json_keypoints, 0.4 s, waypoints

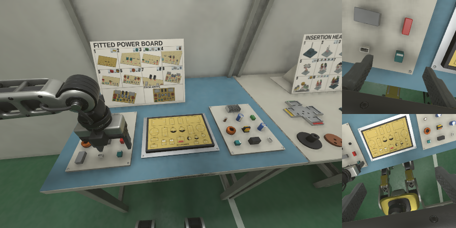R 391 -100 473, 0 0 -100, 0 -100 0, 110. L 332 170 71, 0 0 -100, 6 -100 0, 80. Base. Head -2 46. Camera 121 -3 430, 70 -3 -72, -4 -100 0
{"right": {"points": [391.1, -100.5, 593.4, 391.4, -35.4, 473.4, 391.2, -165.4, 473.3]}, "left": {"points": [332.3, 170.7, 191.2, 335.2, 120.5, 71.2, 329.6, 220.4, 71.1]}, "base": [0.0, 0.0, 0.000], "head": [-0.042, 0.798]}

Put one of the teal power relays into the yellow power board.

{"right": {"points": [391.2, -100.5, 593.3, 391.4, -35.4, 473.4, 391.3, -165.4, 473.3]}, "left": {"points": [331.7, 170.7, 148.5, 333.0, 147.8, 28.6, 330.5, 193.3, 28.5]}, "base": [-0.2, 0.0, 0.000]}
